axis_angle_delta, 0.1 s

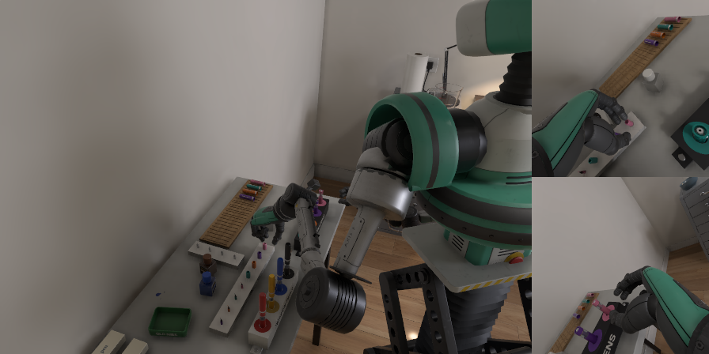R 433 106 78, 45 87 -21, 89 -45 1, 26, tips 15 27 124, 24 67 125, 6 68 125, -10 40 67, -21 39 60. L 312 381 66, 0 -1 -100, -76 -65 1, 20, tips 15 -29 124, 24 -64 125, 6 -64 125, -10 -40 66, -21 -39 60. Base. Camera -552 608 840, 82 -20 -54, -24 -97 0

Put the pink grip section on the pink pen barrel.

right position: 0.2 0.4 0.0; thumb: 0.0 0.0 0.0; index: 0.0 0.0 0.0; ring: 0.0 0.0 0.0; little: 0.0 -0.1 -0.1
left position: 0.3 0.1 -0.1; rotation: 0.73 -0.18 -0.66 0.1; gripper: 2.0; thumb: 0.0 0.0 0.1; index: 0.0 0.0 0.0; middle: 0.0 0.0 0.0; ring: 0.0 0.0 0.0; little: 0.0 0.0 0.0
base: 0.0 0.0 0.0
